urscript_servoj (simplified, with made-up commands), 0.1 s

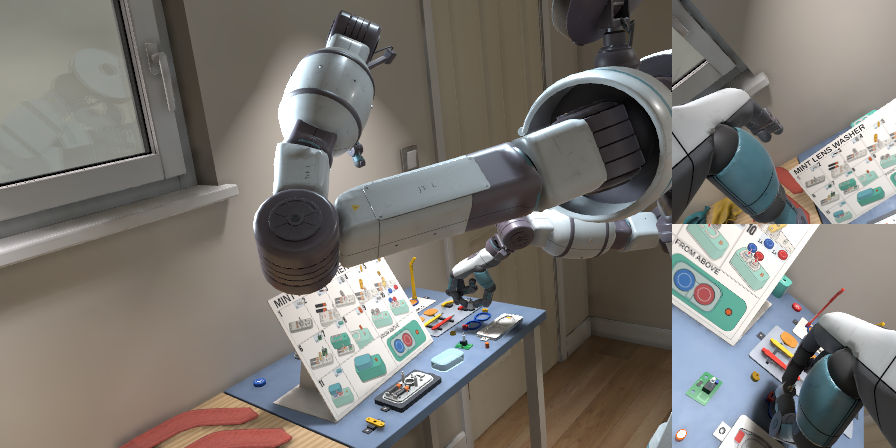R joints 24 45 -37 129 14 -74 44, 523 -159 73, 5 0 -100, 98 17 5, 5, tips 24 39 133, 27 73 135, 9 56 79. L joints 87 60 -34 131 74 -109 55, 536 272 560, 0 0 -100, -100 0 0, 119, tips 22 14 152, 30 -130 154, 6 -130 154. Torso joints 532. Base. Camera -348 1169 740, 69 -69 -24, -72 -68 -14
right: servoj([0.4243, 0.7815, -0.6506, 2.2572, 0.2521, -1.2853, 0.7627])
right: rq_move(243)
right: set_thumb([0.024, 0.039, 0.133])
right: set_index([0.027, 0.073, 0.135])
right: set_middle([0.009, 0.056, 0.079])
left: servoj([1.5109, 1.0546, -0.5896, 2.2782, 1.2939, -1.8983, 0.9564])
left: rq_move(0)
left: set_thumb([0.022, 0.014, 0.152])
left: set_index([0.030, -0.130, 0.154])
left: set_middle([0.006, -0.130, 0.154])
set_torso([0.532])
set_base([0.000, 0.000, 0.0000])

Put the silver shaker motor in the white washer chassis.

right: servoj([0.5173, 0.7416, -0.7302, 2.2420, 0.3685, -1.2470, 0.5997])
right: rq_move(255)
right: set_thumb([0.025, 0.048, 0.129])
right: set_index([0.029, 0.064, 0.132])
left: servoj([1.5061, 1.0560, -0.5901, 2.2778, 1.2929, -1.8949, 0.9557])
set_base([0.000, 0.000, -0.0001])
